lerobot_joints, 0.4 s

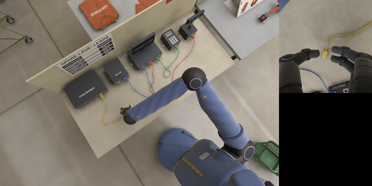R joints 118 4 -121 100 -63 19 140, 726 96 50, 6 -9 -99, 73 68 -2, 31, tips 0 -28 158, 15 26 160, -15 26 160. Torso joints 572. Base. Camera 633 99 1339, 12 -12 -99, -69 -72 1
{"j1.pos": 117.6, "j2.pos": 4.0, "j3.pos": -120.9, "j4.pos": 100.0, "j5.pos": -62.8, "j6.pos": 19.0, "j7.pos": 140.0, "grip.pos": 20, "thumb_x.pos": 0.0, "thumb_y.pos": -27.6, "thumb_z.pos": 158.5, "index_x.pos": 15.2, "index_y.pos": 25.6, "index_z.pos": 160.2, "middle_x.pos": -15.2, "middle_y.pos": 26.1, "middle_z.pos": 160.0, "t1.pos": 571.5, "forward.pos": 0.0, "left.pos": 0.0, "turn_left.pos": 0.0}

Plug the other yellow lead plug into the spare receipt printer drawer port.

{"j1.pos": 116.6, "j2.pos": 4.6, "j3.pos": -122.1, "j4.pos": 99.4, "j5.pos": -62.2, "j6.pos": 18.2, "j7.pos": 139.2, "grip.pos": 20, "thumb_x.pos": 0.0, "thumb_y.pos": -27.3, "thumb_z.pos": 158.4, "index_x.pos": 15.2, "index_y.pos": 25.1, "index_z.pos": 159.7, "middle_x.pos": -15.2, "middle_y.pos": 26.3, "middle_z.pos": 159.9, "t1.pos": 571.3, "forward.pos": 0.0, "left.pos": 0.1, "turn_left.pos": 0.0}
